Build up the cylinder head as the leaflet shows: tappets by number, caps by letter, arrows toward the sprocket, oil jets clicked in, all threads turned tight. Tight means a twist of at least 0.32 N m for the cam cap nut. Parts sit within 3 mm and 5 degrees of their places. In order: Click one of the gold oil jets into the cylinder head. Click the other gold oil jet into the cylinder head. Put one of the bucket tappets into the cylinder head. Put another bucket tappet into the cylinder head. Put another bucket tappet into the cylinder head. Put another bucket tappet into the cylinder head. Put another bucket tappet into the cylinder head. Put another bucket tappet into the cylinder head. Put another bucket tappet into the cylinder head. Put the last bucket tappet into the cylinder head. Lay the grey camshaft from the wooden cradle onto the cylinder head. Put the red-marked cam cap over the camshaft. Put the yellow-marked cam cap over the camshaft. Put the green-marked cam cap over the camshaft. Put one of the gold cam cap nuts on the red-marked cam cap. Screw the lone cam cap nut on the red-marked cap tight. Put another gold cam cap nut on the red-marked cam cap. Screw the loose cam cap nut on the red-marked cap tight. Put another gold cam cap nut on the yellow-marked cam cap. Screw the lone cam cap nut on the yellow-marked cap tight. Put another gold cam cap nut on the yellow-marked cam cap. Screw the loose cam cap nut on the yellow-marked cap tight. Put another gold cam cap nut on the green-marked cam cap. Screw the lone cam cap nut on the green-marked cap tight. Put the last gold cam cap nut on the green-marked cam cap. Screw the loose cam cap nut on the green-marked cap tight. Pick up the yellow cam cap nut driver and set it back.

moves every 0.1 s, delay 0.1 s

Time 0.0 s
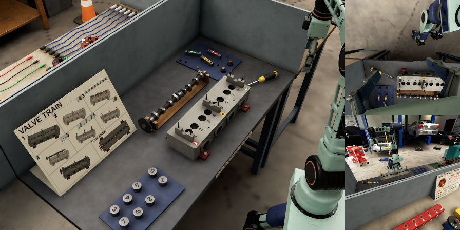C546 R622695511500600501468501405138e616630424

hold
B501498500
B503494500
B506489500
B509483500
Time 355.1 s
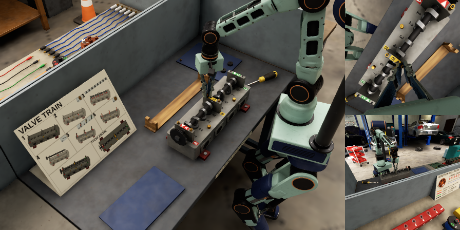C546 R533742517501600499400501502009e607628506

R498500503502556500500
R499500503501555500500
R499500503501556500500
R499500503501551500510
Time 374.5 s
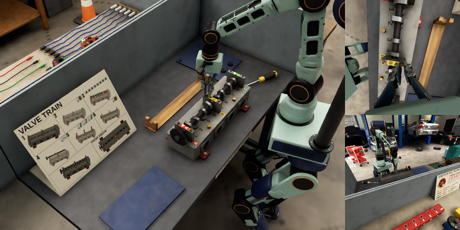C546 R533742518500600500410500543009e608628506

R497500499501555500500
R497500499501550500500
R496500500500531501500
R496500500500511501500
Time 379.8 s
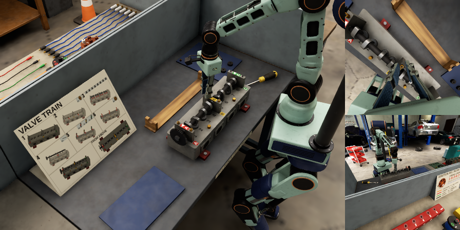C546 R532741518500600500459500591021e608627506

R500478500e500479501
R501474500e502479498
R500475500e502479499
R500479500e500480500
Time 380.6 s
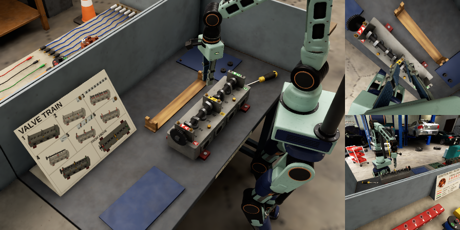C546 R532722518499600500459500591021e608609506

R500500500
hold
hold
hold
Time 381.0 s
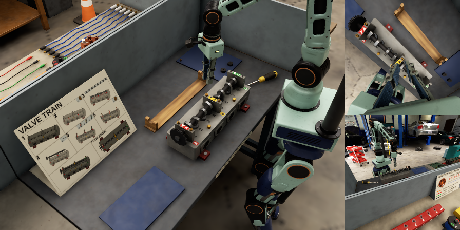C546 R533722518500600500459500591021e608608506

R501503510500495500500
R503506521500489500500
R505510534500484500500
R506513543500479500500
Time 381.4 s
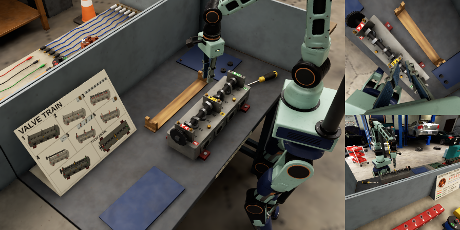C546 R533724525500600500449500586021e606609509

R506515549500477500500
R506516551500476500500
R507516550500475500500
R507515550500475501500
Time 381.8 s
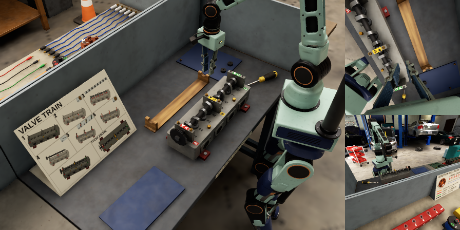C546 R535731546500600499422501563021e601612520

R507515550500475501500
R507515550501476501500
R506516550501476501500e497514534
R506515550501476500500e499517535
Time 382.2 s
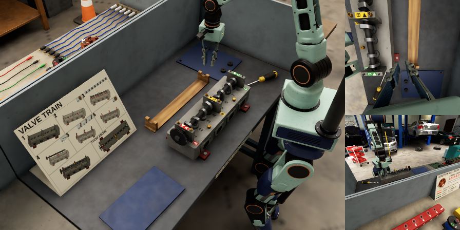C546 R538737569500600499405500530021e598617534

R507515550501475500500
R507515549500475501500
R506515550500476501500
R506516550501476501500
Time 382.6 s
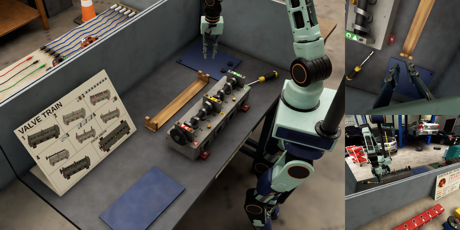C546 R540744591500600499400500492021e598627550

R506516550501475501500
R507515549501476501500
R507515550501476500500
R506516551501475500500e505534532
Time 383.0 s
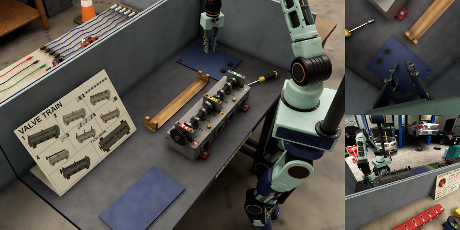C546 R543751614500600499410500456021e598640564

R506516550501475501500
R507516550501476501500
R505516550501476501500
R504517548501477501500
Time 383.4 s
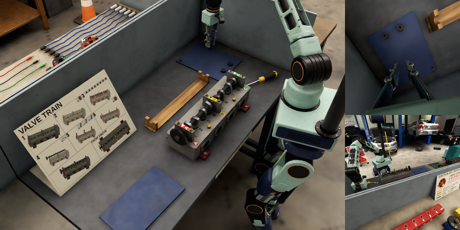C546 R545758636500600499433499426021e598659577

R504522535501483500500
R503525522502489500500
R500521510502495500500
R499514503
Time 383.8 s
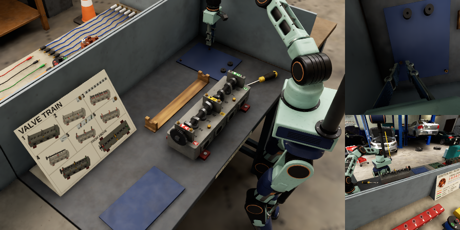C546 R547768650501600499451500413021e595674582

R499507500
hold
hold
hold
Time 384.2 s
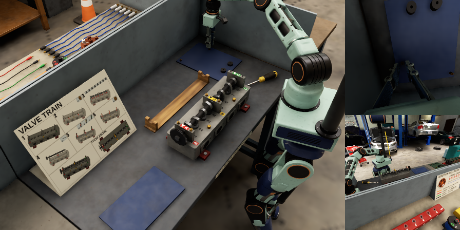C546 R547771650501600500451500413021e595674582

hold
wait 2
R500504500500497501500
R500508501500495501500
R501510501500494500500
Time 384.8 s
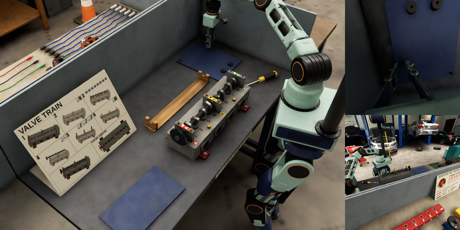C546 R547772650500600500454500411021e596675583

R501511501500494500500
R500509500500495500500
R501505501500497500500
R500502500
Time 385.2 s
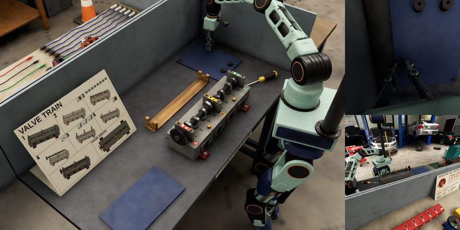C546 R547776651500600500461500408021e595678583

hold
R500500500500500500479
hold
hold
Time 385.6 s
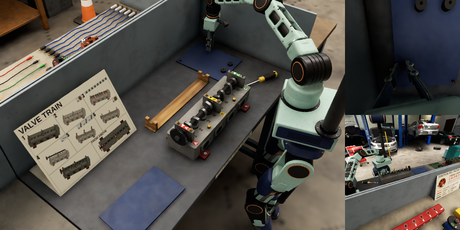C546 R547776651500600500461500408018e595678583

hold
hold
hold
hold
